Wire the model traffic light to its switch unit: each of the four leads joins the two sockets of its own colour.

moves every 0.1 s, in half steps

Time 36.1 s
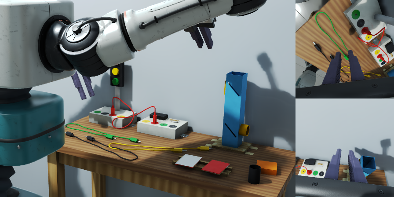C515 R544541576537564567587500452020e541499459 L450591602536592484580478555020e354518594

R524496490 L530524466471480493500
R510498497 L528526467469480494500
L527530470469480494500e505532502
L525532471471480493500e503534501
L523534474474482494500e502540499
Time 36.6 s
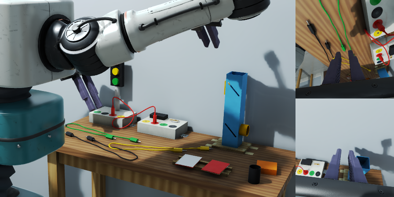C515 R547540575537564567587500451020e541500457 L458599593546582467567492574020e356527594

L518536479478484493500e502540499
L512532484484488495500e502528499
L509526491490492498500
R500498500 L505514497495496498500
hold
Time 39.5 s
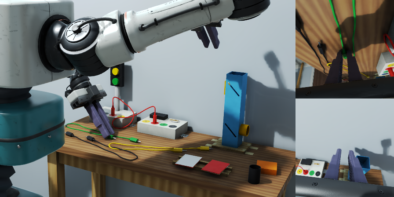C515 R547540575537564567587500451020e542500457 L469618583552577463558500581013e365540593

Le489540492
Le490546490
Le491548487
Le495546487
Le496548484
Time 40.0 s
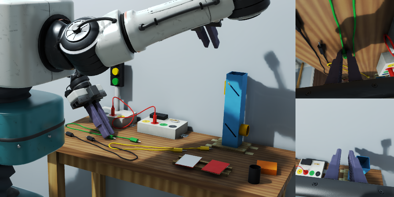C515 R547540575537564567587500451020e542500457 L469618583551577463558500581013e362552590

Le499552480
Le499546480
L498496501503500501500
L496490500504502500500e496506497
L489480501507506501500
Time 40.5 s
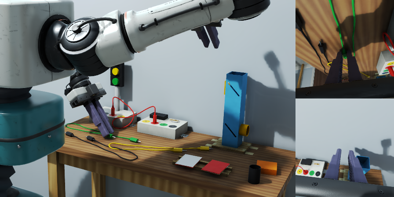C515 R547540575537564567587500451020e542500457 L468616583551578464559499580013e361560587

L485472501511508503500
L483460502516512505500
L479452500521516505500
L478446501525518505500
L480446501526520506500
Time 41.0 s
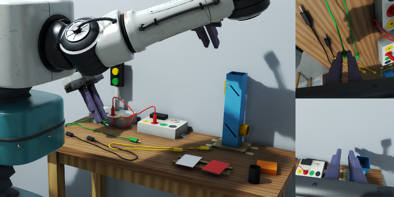C515 R547540575537564567587500451020e542500457 L463604583544586474570486571013e359552590

L486446503529520507500
L488444504529520507500
L493442504529520507500
L500442504529522507500
L509444504529522507500
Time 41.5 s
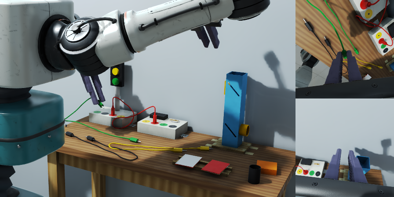C515 R547540575538564567587500451020e541500457 L461589585534594491583475550013e363540593

L515448508529520507500
L524454507529520507500
L534460509531520506500
L546468510531520506500
L550478509531520506500
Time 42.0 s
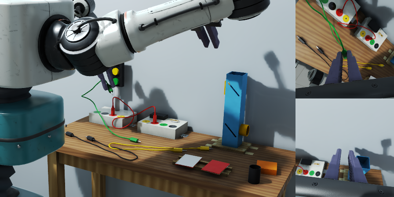C515 R547540575538564567587500451020e541500457 L470578587528595512592470525013e377528593

L553490510531520506500
L556498511530520505500
L558504510530520505500
L557510508530520505500
L555518509530520505500
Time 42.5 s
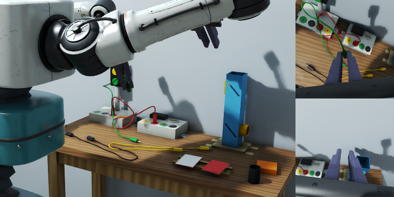C515 R547540575538564567587500451020e541500457 L485578590526591533596472499013e393523588

L552522508531520506500
L551526507531520506500
L549528508530520505500
L548532509528522506500
L545536508528522506500
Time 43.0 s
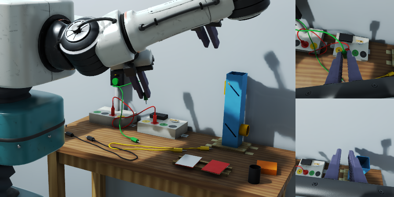C515 R547540575538564567587500451020e541500457 L499586592529581551595482474013e406524580

L545538508530520505500
L542540507530520505500
L540540506528520506500
L535540506523516506500
L530534505518514504500
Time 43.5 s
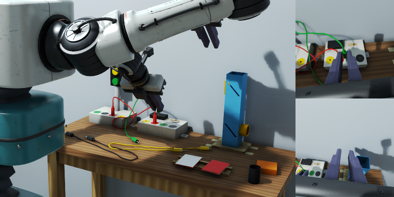C515 R547540575538564567587500451020e541500457 L509597594535568564589496455013e416530572

L524528503514510501500
L517522502510506502500
L510514502
L505506502
L501502502500502500500
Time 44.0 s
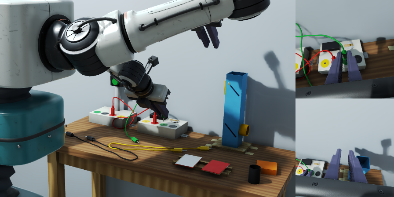C515 R547540575538564567587500451020e541500457 L513601595537564567587500452013e419533568

hold
L500500500500500500500
hold
hold
L499502498
L499504498
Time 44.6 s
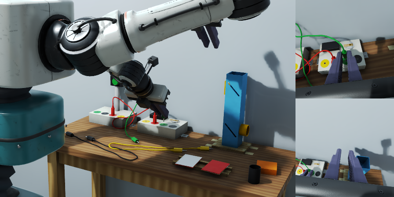C515 R547540575537564567587500451020e542500457 L513602594537564567587500451013e419533569

L501508497501500502500
L501514497
L499518498
L499520498e499522498
L497524499e499526498
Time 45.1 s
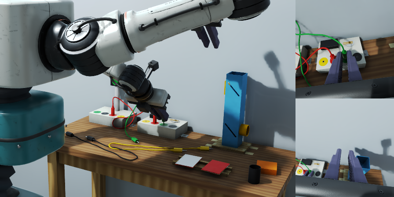C515 R547540575537564567587500451020e542500457 L513605594537564567587501451013e420536568

L495528496
L494528497
L494532497e493522499
L494530497e497522499
hold
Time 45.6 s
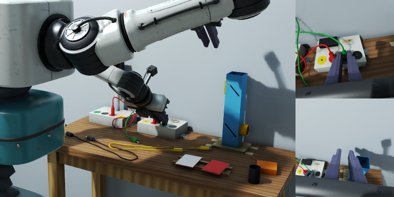C515 R547540575538564567587500451020e542500457 L513607594538562569587500451013e419540567

hold
hold
L495516496
L496510497
L498504496
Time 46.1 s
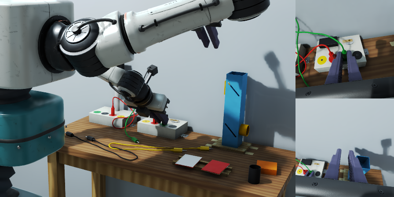C515 R547540575537564567587500451020e541500457 L513607594538563568587501451013e419540568

L499498498
hold
hold
L498496496498500501510
L498496496498500501507
hold
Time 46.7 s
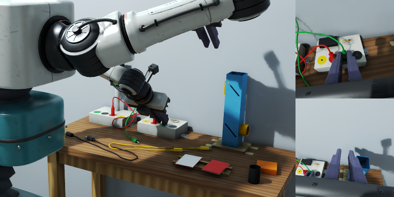C515 R547540575537564567587500451020e541500457 L513607594537564567587501451013e419539568

hold
hold
hold
hold
L498496496
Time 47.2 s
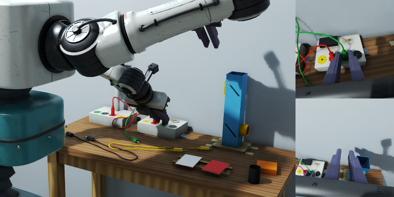C515 R547540575537564567587500451020e541500457 L513607594537565567587501451020e419539568

L495490491
L488478482
L481468474497498499500
L479462468491494500500
L479462468484490500500
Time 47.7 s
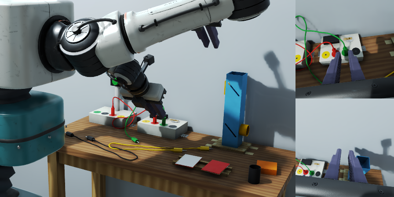C515 R547540575537564567587500451020e541500457 L508599587535568565588498453020e417535570

L481470476477486499500
L484478486472482499500
L484484491468480499500
L483488493468480499500
L481490494468480499500
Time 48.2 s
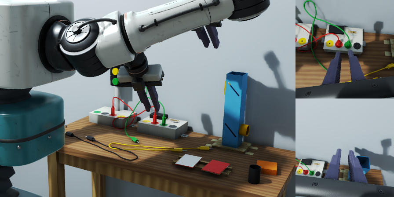C515 R547540575537564567587500451020e541500457 L504594584527583549595486471020e415532573

L481492494468482499500
L480494497468482499500
L478496498468480499500
L477498499468480499500
L477500499467480497500
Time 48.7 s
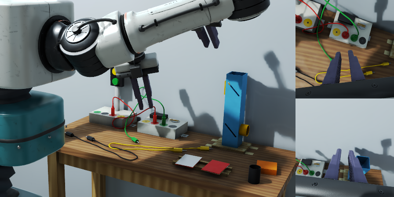C515 R547540575537564567587500451020e541500457 L498592583521594526598480494020e410532577

L478502501467480497500
L479504500468480499500
L479506500468480499500e482524509
L479508500470482498500
L479510502470482498500
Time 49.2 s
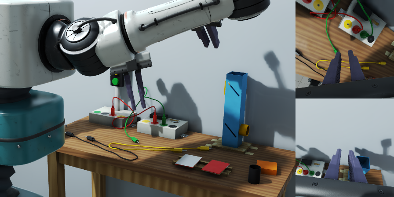C515 R547540575537564567587500451020e541500457 L492594583520598500596480519020e404537581

L480512501468480499500
L483514502468480499500
L483514502468480499500
L483516502467480497500
L485518501467482497500
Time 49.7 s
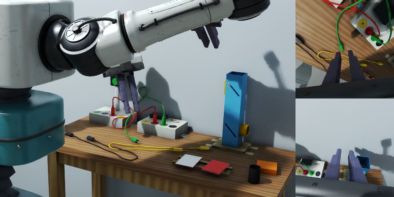C515 R547540575537564567587500451020e541500457 L487598583524593474590488542020e399544583

L488520502470482498500
L492522502470482498500
L492524502474484498500
L494524501479488500500
L496522500487492500500
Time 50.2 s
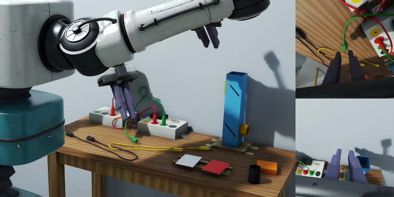C515 R547540575537564567587500451020e541500457 L485604584530585456583499556020e396550583

L498516501493494499500
L498508501
hold
hold
hold
L507514492501506502500
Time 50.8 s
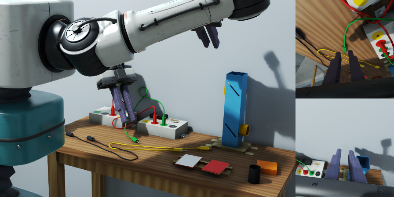C515 R547540575537564567587500451020e542500457 L485605584532584455582500557020e395552582

L514530484504512503500
L518542479504512503500
L517546477503510501500
L512540480
L510528485
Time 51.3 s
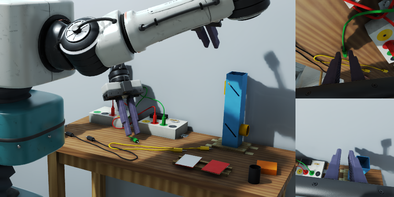C515 R547540575538564567587500451020e541500457 L489615579526585454587500549020e403553577

L506518490
L503510494
L502504499
hold
L500500500
L500500500500500500480
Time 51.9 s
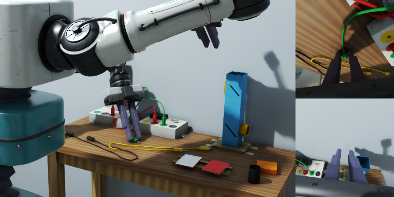C515 R547540575537564567587500451020e541500457 L490618577526585454587500550020e404554576

hold
hold
hold
hold
hold
L500494500503500501500
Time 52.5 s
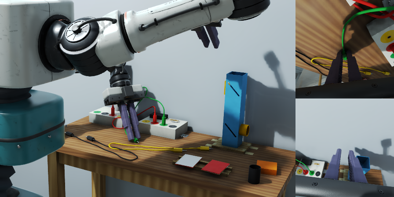C515 R547540575537564567587500451020e542500457 L489618577526585454587500550013e404554576

L498486501504502500500
L496476505508506498500
L494468506512510498500
L491460509520514496500
L488456511525518496500
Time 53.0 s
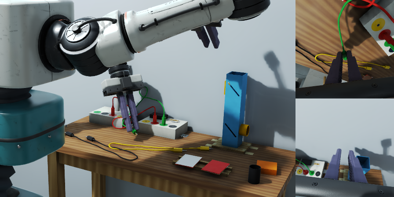C515 R547540575537564567587500451020e542500457 L488610579525590464591491541013e400552580

L483454516528520494500
L481458519528522494500
L478462523528522494500
L475466525531522495500
L474470528531520495500
